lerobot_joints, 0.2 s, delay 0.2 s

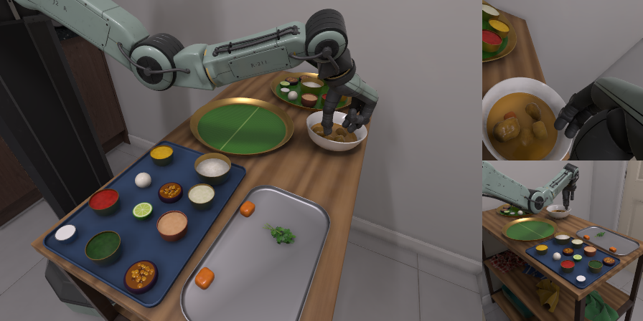R joints -27 52 59 20 -78 -32, 725 428 99, 1 1 -100, 49 87 1, 45, tips 19 24 149, 31 88 150, 9 88 150, -13 49 79. Torso joints 612. Base. Camera 874 -172 456, -46 60 -65, 77 63 4
{"j1.pos": -27.3, "j2.pos": 51.6, "j3.pos": 58.8, "j4.pos": 19.8, "j5.pos": -78.3, "j6.pos": -31.8, "grip.pos": 39, "thumb_x.pos": 19.2, "thumb_y.pos": 24.1, "thumb_z.pos": 148.7, "index_x.pos": 30.9, "index_y.pos": 88.4, "index_z.pos": 150.0, "middle_x.pos": 8.5, "middle_y.pos": 87.9, "middle_z.pos": 150.0, "ring_x.pos": -13.4, "ring_y.pos": 48.5, "ring_z.pos": 79.4, "t1.pos": 611.8, "forward.pos": 0.0, "left.pos": 0.0, "turn_left.pos": 0.0}

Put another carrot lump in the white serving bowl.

{"j1.pos": -19.3, "j2.pos": 45.3, "j3.pos": 72.0, "j4.pos": 24.9, "j5.pos": -87.8, "j6.pos": -41.0, "grip.pos": 39, "thumb_x.pos": 19.2, "thumb_y.pos": 24.0, "thumb_z.pos": 148.7, "index_x.pos": 30.9, "index_y.pos": 88.3, "index_z.pos": 150.0, "middle_x.pos": 8.5, "middle_y.pos": 87.8, "middle_z.pos": 150.0, "ring_x.pos": -13.4, "ring_y.pos": 48.7, "ring_z.pos": 78.8, "t1.pos": 611.9, "forward.pos": 0.0, "left.pos": 0.0, "turn_left.pos": 0.0}
